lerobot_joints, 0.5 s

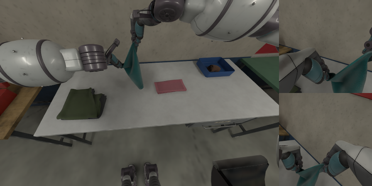R joints 110 49 -81 126 55 -69 66, 653 -38 1249, 23 15 -96, 91 31 26, 0, tips 20 47 153, 30 62 155, 9 61 154. L joints 102 51 -92 133 33 -80 133, 647 72 1121, 35 -47 -81, -83 -56 -4, 0, tips 20 -45 154, 30 -63 155, 5 -58 153. Torso joints 523. Base. Head -6 54. Camera 156 -7 1486, 58 -6 -81, -10 -100 0
{"right_j1.pos": 110.4, "right_j2.pos": 48.6, "right_j3.pos": -80.7, "right_j4.pos": 126.1, "right_j5.pos": 54.8, "right_j6.pos": -69.0, "right_j7.pos": 65.8, "right_grip.pos": 0, "right_thumb_x.pos": 20.3, "right_thumb_y.pos": 47.0, "right_thumb_z.pos": 153.5, "right_index_x.pos": 30.1, "right_index_y.pos": 61.9, "right_index_z.pos": 154.7, "right_middle_x.pos": 9.0, "right_middle_y.pos": 61.4, "right_middle_z.pos": 154.0, "left_j1.pos": 102.1, "left_j2.pos": 50.6, "left_j3.pos": -92.1, "left_j4.pos": 132.7, "left_j5.pos": 33.2, "left_j6.pos": -80.4, "left_j7.pos": 133.3, "left_grip.pos": 0, "left_thumb_x.pos": 20.2, "left_thumb_y.pos": -45.3, "left_thumb_z.pos": 153.8, "left_index_x.pos": 29.9, "left_index_y.pos": -63.5, "left_index_z.pos": 155.2, "left_middle_x.pos": 4.9, "left_middle_y.pos": -58.1, "left_middle_z.pos": 153.1, "t1.pos": 522.5, "forward.pos": 0.0, "left.pos": 0.0, "turn_left.pos": 0.0, "pan.pos": -5.7, "tilt.pos": 54.5}

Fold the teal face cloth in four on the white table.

{"right_j1.pos": 110.5, "right_j2.pos": 48.7, "right_j3.pos": -80.6, "right_j4.pos": 126.1, "right_j5.pos": 55.0, "right_j6.pos": -69.0, "right_j7.pos": 65.7, "right_grip.pos": 0, "right_thumb_x.pos": 26.0, "right_thumb_y.pos": 85.2, "right_thumb_z.pos": 135.5, "right_index_x.pos": 27.7, "right_index_y.pos": 35.6, "right_index_z.pos": 141.4, "right_middle_x.pos": 6.7, "right_middle_y.pos": 49.5, "right_middle_z.pos": 147.2, "left_j1.pos": 102.4, "left_j2.pos": 50.6, "left_j3.pos": -92.4, "left_j4.pos": 132.8, "left_j5.pos": 32.9, "left_j6.pos": -79.7, "left_j7.pos": 133.4, "left_grip.pos": 0, "left_thumb_x.pos": 26.4, "left_thumb_y.pos": -86.0, "left_thumb_z.pos": 135.2, "left_index_x.pos": 28.5, "left_index_y.pos": -36.4, "left_index_z.pos": 142.3, "left_middle_x.pos": 6.7, "left_middle_y.pos": -49.8, "left_middle_z.pos": 147.9, "t1.pos": 521.4, "forward.pos": 0.0, "left.pos": -0.2, "turn_left.pos": 0.0, "pan.pos": -5.6, "tilt.pos": 54.4}
